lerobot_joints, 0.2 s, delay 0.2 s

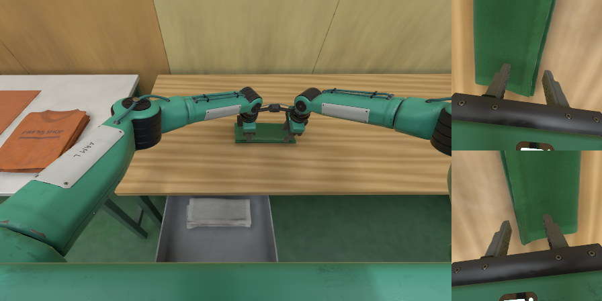R joints 82 38 -108 75 87 -55 -50, 711 -260 854, 17 10 -98, 98 -1 17, 50. L joints 77 -4 -102 49 81 -63 -33, 715 -101 853, 17 -10 -98, -98 1 -18, 51. Torso joints 703. Base. Head 0 52. Camera 132 -2 1487, 61 0 -79, 0 -100 0
{"right_j1.pos": 81.7, "right_j2.pos": 37.5, "right_j3.pos": -107.7, "right_j4.pos": 75.4, "right_j5.pos": 86.8, "right_j6.pos": -54.7, "right_j7.pos": -49.6, "right_grip.pos": 45, "left_j1.pos": 76.6, "left_j2.pos": -4.4, "left_j3.pos": -101.6, "left_j4.pos": 49.0, "left_j5.pos": 80.8, "left_j6.pos": -63.0, "left_j7.pos": -33.4, "left_grip.pos": 46, "t1.pos": 703.5, "forward.pos": 0.0, "left.pos": 0.0, "turn_left.pos": 0.0, "pan.pos": -0.1, "tilt.pos": 52.0}

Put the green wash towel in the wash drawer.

{"right_j1.pos": 80.9, "right_j2.pos": 36.6, "right_j3.pos": -108.6, "right_j4.pos": 73.7, "right_j5.pos": 87.4, "right_j6.pos": -53.1, "right_j7.pos": -50.9, "right_grip.pos": 45, "left_j1.pos": 75.3, "left_j2.pos": -5.1, "left_j3.pos": -102.0, "left_j4.pos": 47.4, "left_j5.pos": 80.3, "left_j6.pos": -62.1, "left_j7.pos": -33.5, "left_grip.pos": 46, "t1.pos": 701.7, "forward.pos": -0.1, "left.pos": 0.0, "turn_left.pos": 0.0, "pan.pos": -0.2, "tilt.pos": 52.0}
